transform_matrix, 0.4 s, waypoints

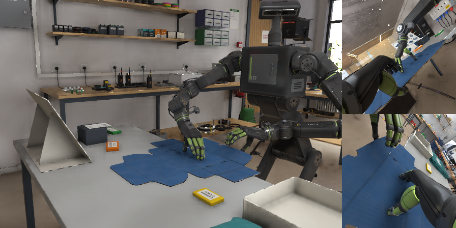R 516 -7 795, 3 2 -100, 0 100 2, 96, tips 16 -11 123, 21 106 124, 4 109 125, -13 107 122, -28 104 102. L 382 96 829, 55 -37 -75, -64 38 -66, 55, tips 15 -9 124, 21 -79 126, 4 -79 125, -12 -80 122, -27 -81 109. Base. Camera 1286 894 1202, -57 -80 -20, -81 58 1
right matrix: -0.999 -0.002 0.033 0.516 -0.001 1.000 0.023 -0.007 -0.033 0.023 -0.999 0.795; gripper: 0.096; thumb: 0.016 -0.011 0.123; index: 0.021 0.106 0.124; middle: 0.004 0.109 0.125; ring: -0.013 0.107 0.122; little: -0.028 0.104 0.102
left matrix: -0.531 -0.642 0.554 0.382 -0.847 0.384 -0.368 0.096 0.023 -0.664 -0.747 0.829; gripper: 0.055; thumb: 0.015 -0.009 0.124; index: 0.021 -0.079 0.126; middle: 0.004 -0.079 0.125; ring: -0.012 -0.080 0.122; little: -0.027 -0.081 0.109
base: 0.000 0.000 0.000

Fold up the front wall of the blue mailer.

right matrix: -1.000 0.004 0.014 0.513 0.003 0.999 -0.032 -0.011 -0.014 -0.032 -0.999 0.780; thumb: 0.016 -0.008 0.124; middle: 0.001 0.111 0.126
left matrix: -0.457 -0.809 0.369 0.407 -0.889 0.404 -0.215 0.096 0.025 -0.427 -0.904 0.849; gripper: 0.038; thumb: 0.015 -0.018 0.124; index: 0.021 -0.079 0.125; little: -0.027 -0.082 0.109
base: 0.000 0.001 0.000
